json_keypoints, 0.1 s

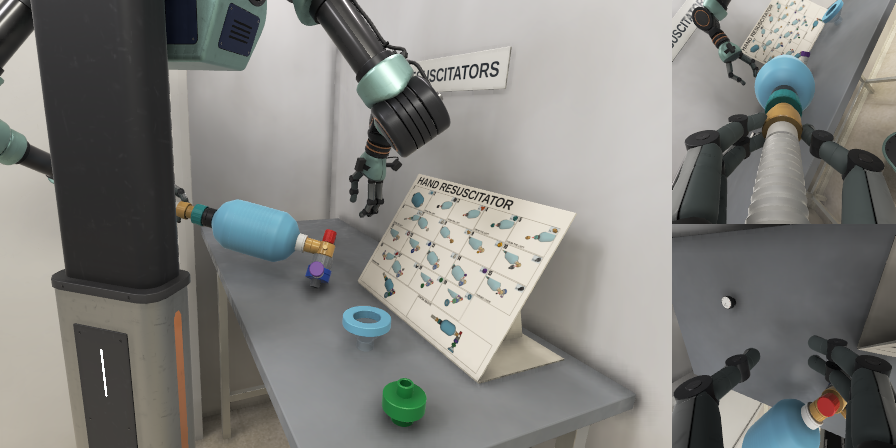R 385 -304 172, 25 27 -93, -66 -66 -37, 50, tips 0 -34 145, 12 33 147, -12 33 147. L 212 115 152, 21 -94 -26, -61 7 -79, 31, tips 0 24 144, 12 -25 146, -12 -24 145. Base. Camera -660 -511 396, 94 24 -25, 26 -96 4
{"right": {"points": [354.8, -335.8, 283.8, 407.8, -280.6, 185.0, 361.9, -327.0, 159.3], "thumb": [0.0, -34.1, 145.1], "index": [11.5, 33.1, 146.7], "middle": [-11.5, 33.3, 146.7]}, "left": {"points": [186.4, 228.0, 183.0, 196.3, 116.8, 131.9, 227.9, 113.0, 172.4], "thumb": [0.0, 24.4, 144.4], "index": [11.5, -24.6, 145.6], "middle": [-11.5, -23.7, 145.4]}, "base": [0.0, 0.0, 0.000]}

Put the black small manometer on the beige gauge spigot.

{"right": {"points": [386.3, -333.4, 268.8, 448.8, -276.1, 176.8, 401.3, -318.1, 145.5], "thumb": [0.0, -34.4, 145.2], "index": [11.5, 33.4, 146.8], "middle": [-11.5, 33.6, 146.8]}, "left": {"points": [193.4, 227.4, 187.8, 205.1, 116.5, 139.9, 232.2, 114.7, 164.9], "thumb": [0.0, -14.5, 123.5], "index": [11.5, 8.5, 131.0], "middle": [-11.5, 6.8, 131.8]}, "base": [0.0, -0.1, 0.000]}
